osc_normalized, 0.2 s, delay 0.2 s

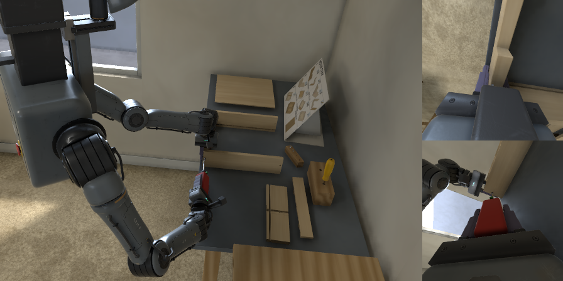R 516 14 56, 53 85 -6, 46 -34 -82, 46. L 627 191 22, 0 0 -100, 84 -54 0, 19. Base. Camera -121 -1002 1192, 43 67 -61, 87 -49 8

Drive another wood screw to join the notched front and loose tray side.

[0.004, 0.006, 0.000, 0.000, 0.000, 0.000, 0.23, 0.000, 0.000, 0.000, 0.000, 0.000, 0.000, 0.99, 0.000, 0.000, 0.000]
